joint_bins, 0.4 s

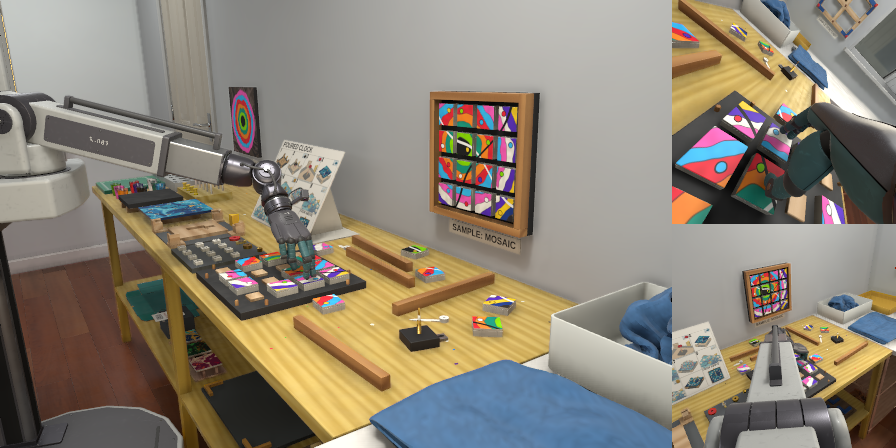R joints 17 74 107 -41 -56 76, 637 -278 851, 3 -6 -100, 27 -96 7, 64, tips 14 9 121, 24 88 123, 7 89 123, -9 32 79, -18 32 70. Torso joints 704. Base. Camera 448 -1497 1289, 21 94 -26, 97 -23 -4

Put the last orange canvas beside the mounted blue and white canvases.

129 137 120 132 123 117 215 128 123 128 128 130 128 128 130 128 128 128 128 128 128 128 128 128 128 128
